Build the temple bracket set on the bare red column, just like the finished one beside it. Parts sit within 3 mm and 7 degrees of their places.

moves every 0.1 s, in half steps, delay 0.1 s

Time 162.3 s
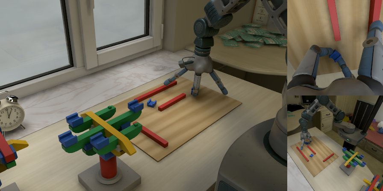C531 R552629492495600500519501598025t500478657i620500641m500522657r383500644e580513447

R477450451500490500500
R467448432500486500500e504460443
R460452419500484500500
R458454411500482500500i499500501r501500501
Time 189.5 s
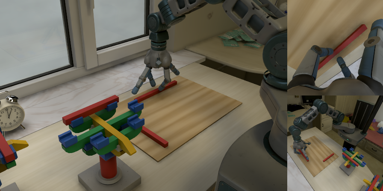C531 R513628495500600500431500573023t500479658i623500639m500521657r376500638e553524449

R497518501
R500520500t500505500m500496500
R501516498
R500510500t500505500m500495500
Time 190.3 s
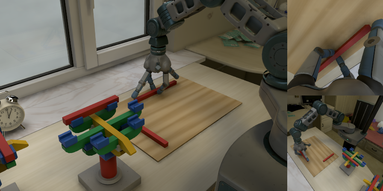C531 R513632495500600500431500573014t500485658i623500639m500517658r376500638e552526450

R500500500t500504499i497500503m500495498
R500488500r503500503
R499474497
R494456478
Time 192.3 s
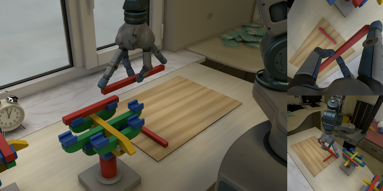C531 R492581425500600500431500572013t500485658i620500641m500517658r380500642e559494410

R476448411
R474462406
R470476401
R469484399
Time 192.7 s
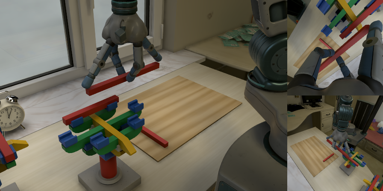C531 R486573405500600500431500573013t500485658i620500641m500517658r380500642e557493404

R469490399498500499500
R473500400e463512473
R474510406
R481522426
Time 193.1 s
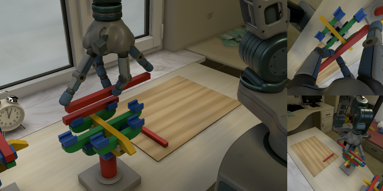C531 R480572383501600500431500573013t500485658i620500641m500517658r380500642e549494398

R484530446
R490530472
R497522489
R501510498
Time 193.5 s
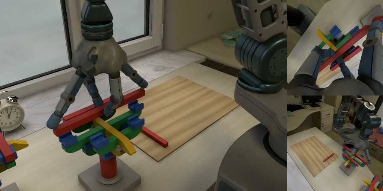C531 R477578376501600500431501573013t500485658i620500641m500517658r380500642e545496395

hold
R499500502
hold
hold
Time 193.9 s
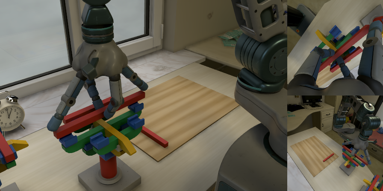C531 R477579376500600500431501573013t500485658i620500641m500517658r380500642e545496395

hold
R500504500
R500510500
R500516500
R503516499
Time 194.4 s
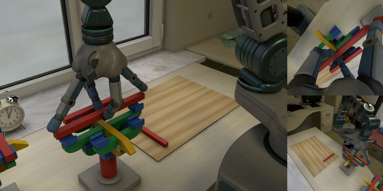C531 R477580376500600500431501573013t500485658i620500641m500517658r380500642e544496395

R503514499
R500510500
R500506500
hold
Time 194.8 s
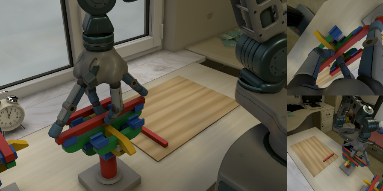C531 R478583376500600500431501573012t500485658i620500641m500517658r380500642e544496395

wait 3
Rt500501499m500497499
Rt500499500m500499500
Rt500498500m500502500
Rt500496500m500504500
Rt500493500i501500499m500506500r499500499
Rt500495500i502500498m500504500r498500498
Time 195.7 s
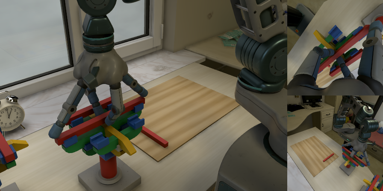C531 R478583376500600500431501573021t500481658i620500641m500520658r380500642e544496395

Ri503500497m500501500r497500497
Rt500500499m500499499
R500494500i502500498r498500498
R500482500
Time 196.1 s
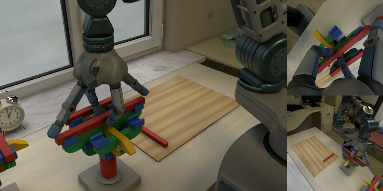C531 R478583376500600500431501573024t500479657i623500639m500521657r377500639e544496395

R506466510500506500500r499500499
R516454529500518500500
R528456549500528500500
R537470566500534500500
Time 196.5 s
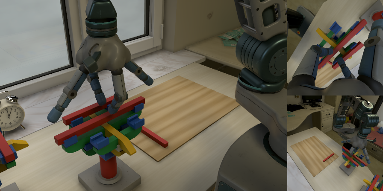C531 R481574381500600499440500580023t500479657i624500638m500521657r376500638e550494398

R540488572501536498500
R539502570501536498500
R535510565500536500500
R533516560500536500500
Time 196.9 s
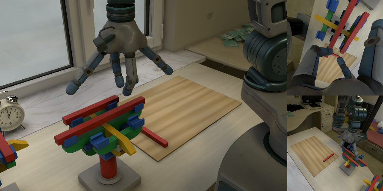C531 R489574396500600499464500593023t500479657i624500638m500521657r376500638e559492403

R531520556500536500500
R527522551500536500500
R524524543501538498500
R521532537501538498500
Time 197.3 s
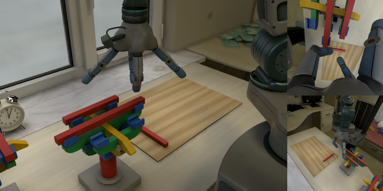C531 R495578407500600499491501600023t500479657i624500638m500521657r376500638e564492405

R517538532500536500500
R517540528500536500500
R516540525500536500500
R513540523500536500500
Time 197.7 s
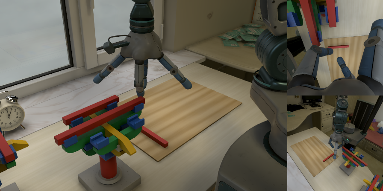C531 R499587413500600499518501598023t500479657i624500638m500521657r376500638e564492407

R511546522500536500500
R510558519500536500500e488514509
R511572517502536501500e479520509
R511582517502536501500e472520510
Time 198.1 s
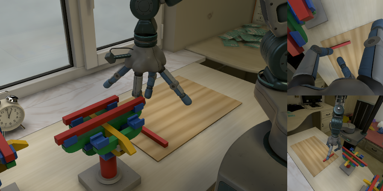C531 R501599417500600500544500590023t500479657i624500638m500521657r376500638e561495409

R510590519500536500500e463524514
R511594522500534500500
R512586520499530502500
R510572515501524503500
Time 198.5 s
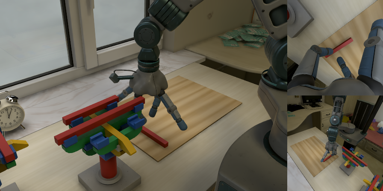C531 R504619422501600499565500576023t500479657i624500638m500521657r376500638e552501413

R508552511502518501500
R503532506500512500500
R503518504
hold
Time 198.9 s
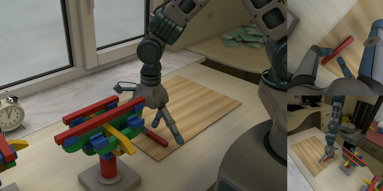C531 R505627423501600499572500569023t500479657i624500638m500521657r376500638e548504414

R500500500
hold
hold
R500500500
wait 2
R501506503500502500500
R501512503
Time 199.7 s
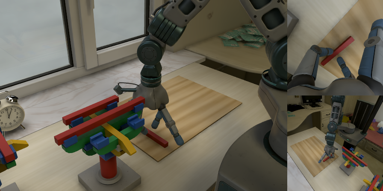C531 R505627423500600500572500569023t500479657i624500638m500521657r376500638e547505415

R501518503
R500520500t500504500m500496500
R500516500
R500512500t500504500m500496500
